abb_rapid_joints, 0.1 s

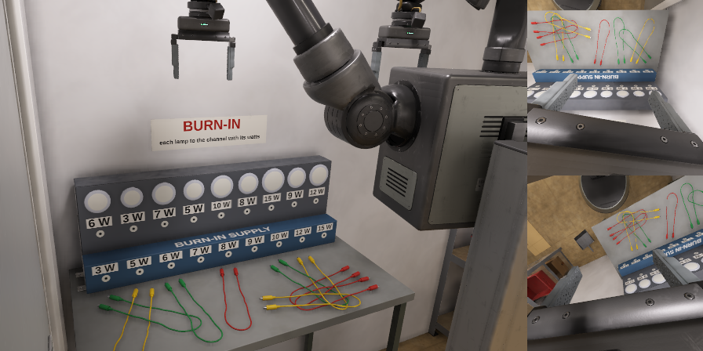R joints 154 -2 -98 103 -56 58 -150, 314 49 634, 0 0 -100, 0 100 0, 110. L joints -2 143 6 102 -78 52 112, 366 513 628, 0 0 -100, 0 100 0, 110. Torso joints 923. Base. Camera -601 601 712, 92 -23 -32, -23 -97 5
T_ROB_R: MoveAbsJ [153.7,-2.2,-97.7,102.9,-56.1,58.4,-150.3], vmax, fine, tool0;
T_ROB_R: g_MoveTo 110.0;
T_ROB_L: MoveAbsJ [-1.8,142.6,6.3,101.9,-77.9,51.7,111.8], vmax, fine, tool0;
T_ROB_L: g_MoveTo 110.0;
Set_torso [923.4];
Set_base [0.0,0.0,0.0];

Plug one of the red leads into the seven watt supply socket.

T_ROB_R: MoveAbsJ [153.8,-2.5,-97.9,102.5,-56.1,58.7,-150.6], vmax, fine, tool0;
T_ROB_L: MoveAbsJ [-1.5,140.2,4.5,106.3,-72.3,47.9,117.4], vmax, fine, tool0;
T_ROB_L: g_MoveTo 70.0;
Set_torso [922.5];
Set_base [0.2,0.0,0.0];
